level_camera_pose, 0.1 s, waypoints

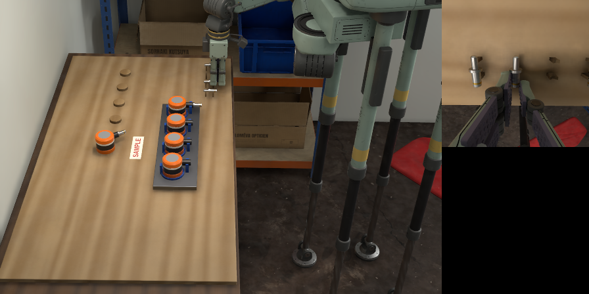R 13 1087 1754, 0 100 0, -1 0 100, 9. Base. Camera 1932, 1 61 79, 100 -2 0
R503772688500600500499500600009 B500500500

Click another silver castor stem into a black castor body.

R503769688500600500499500600000 B500499500
